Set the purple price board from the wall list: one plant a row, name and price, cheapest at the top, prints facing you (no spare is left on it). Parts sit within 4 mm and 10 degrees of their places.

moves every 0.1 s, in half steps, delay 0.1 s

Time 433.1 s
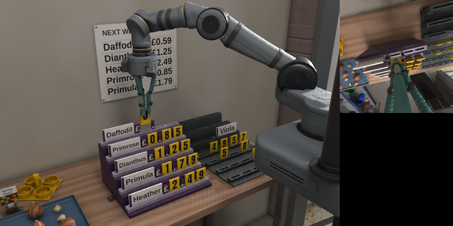C521 R475600502500600500548500588011e530523484

R502528500e501518504
R500520500500500500510e500514502
R498514500
hold
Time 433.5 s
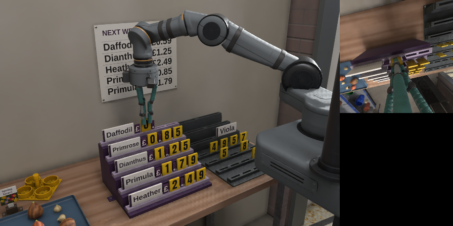C521 R475607502500600500548500588014e531527485

hold
R502494500500500500508
R500474500
R502452500
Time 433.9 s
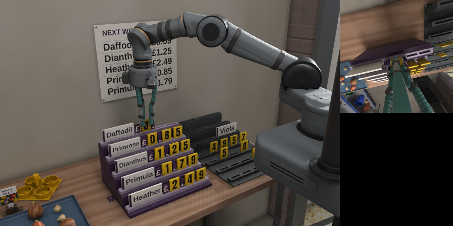C521 R475607502500600500548500588025e530527485

R520436502
R543436507
R571466513
R592502518
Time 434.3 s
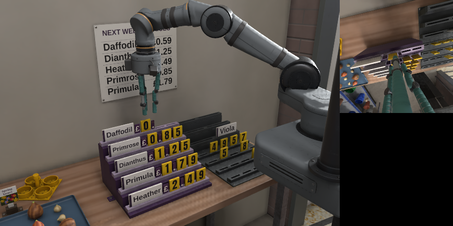C521 R479594503500600500548500588030e535519484

R600522519
R600528519e589484505
R597530516e584490501
R597532516
